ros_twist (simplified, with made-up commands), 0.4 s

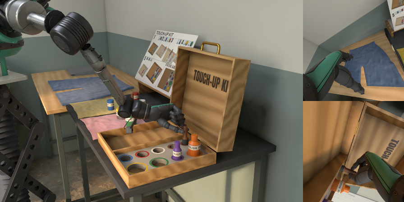R 342 -688 77, 4 -93 -38, 100 3 5, 2, tips 16 34 125, 16 58 126, 6 44 68, -10 41 60, -22 41 54. L 479 287 383, 0 0 -100, -100 1 0, 96, tips 15 12 123, 21 -106 124, 4 -106 125, -13 -107 122, -28 -104 102. Base. Camera -451 -1261 509, 70 64 -31, 66 -75 -3

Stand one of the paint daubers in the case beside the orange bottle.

right_twist: {linear: {x: -0.001, y: 0.001, z: -0.013}, angular: {x: 0.00, y: 0.00, z: 0.00}}
right_gripper: {position: 0.000}
right_thumb: {thumb_x: 0.000, thumb_y: 0.000, thumb_z: 0.000}
right_index: {index_x: 0.000, index_y: 0.000, index_z: 0.000}
right_middle: {middle_x: 0.000, middle_y: 0.000, middle_z: 0.000}
right_ring: {ring_x: 0.000, ring_y: 0.000, ring_z: 0.000}
right_little: {little_x: 0.000, little_y: 0.000, little_z: 0.000}
left_twist: {linear: {x: 0.000, y: 0.000, z: 0.000}, angular: {x: 0.00, y: 0.00, z: 0.00}}
left_gripper: {position: 0.096}
left_thumb: {thumb_x: 0.000, thumb_y: 0.000, thumb_z: 0.000}
left_index: {index_x: 0.000, index_y: 0.000, index_z: 0.000}
left_middle: {middle_x: 0.000, middle_y: 0.000, middle_z: 0.000}
left_ring: {ring_x: 0.000, ring_y: 0.000, ring_z: 0.000}
left_little: {little_x: 0.000, little_y: 0.000, little_z: 0.000}
cmd_vel: {linear: {x: 0.000, y: 0.000}, angular: {z: 0.000}}
